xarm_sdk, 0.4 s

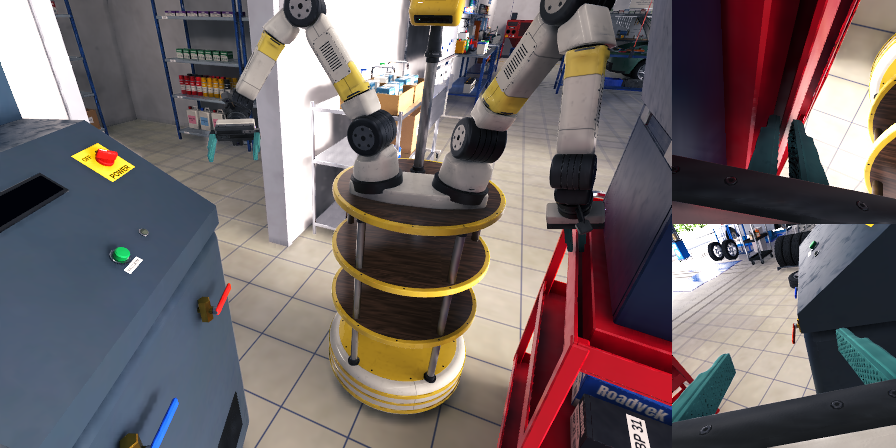R 305 -512 1065, 89 32 -34, 33 -94 -2, 110. L 305 405 910, -34 39 -85, -29 -91 -30, 12. Camera 1187 -23 1405, -85 -19 -50, -22 97 1
right.set_servo_cartesian([305.4, -512.0, 1064.9, -176.8, -70.2, 16.2])
right.set_gripper_position(850)
left.set_servo_cartesian([304.9, 405.2, 910.4, -160.5, 25.1, -9.2])
left.set_gripper_position(92)

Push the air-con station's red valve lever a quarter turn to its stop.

right.set_servo_cartesian([305.5, -511.4, 1065.0, -176.8, -70.2, 16.0])
left.set_servo_cartesian([304.8, 395.8, 909.7, -159.3, 25.1, -7.1])
left.set_gripper_position(1)
